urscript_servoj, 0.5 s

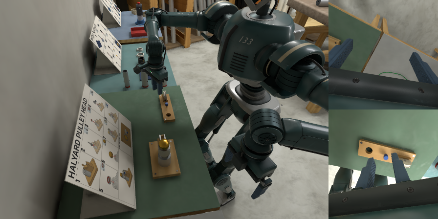R joints 87 42 -91 118 -93 89 59, 386 -136 155, -1 0 -100, 28 -96 0, 32. L joints 88 93 -81 127 -85 96 -143, 311 390 211, 0 -1 -100, -5 100 -1, 110. Torso joints 411. Base. Camera 604 586 746, -24 -68 -69, -94 35 -2
servoj([1.5120, 0.7290, -1.5799, 2.0512, -1.6261, 1.5542, 1.0382]) # right
rq_move(182) # right
servoj([1.5411, 1.6287, -1.4183, 2.2128, -1.4890, 1.6679, -2.5041]) # left
rq_move(0) # left
set_torso([0.411])
set_base([0.000, 0.000, 0.0000])

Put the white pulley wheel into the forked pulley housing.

servoj([1.4863, 0.9751, -1.6560, 2.2685, -1.7059, 1.4886, 0.2243]) # right
servoj([1.5412, 1.6260, -1.4189, 2.2138, -1.4909, 1.6695, -2.5007]) # left
